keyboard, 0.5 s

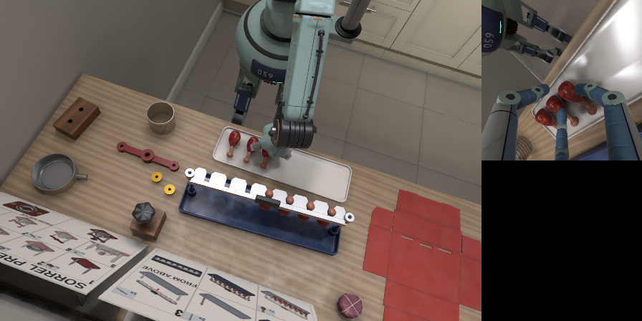R 159 855 493, -3 91 40, -21 39 -90, 46, tips 0 -30 147, 27 16 146, -27 16 147. Base. Camera 910, 8 89 45, 100 -9 0

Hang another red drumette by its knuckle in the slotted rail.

> f24
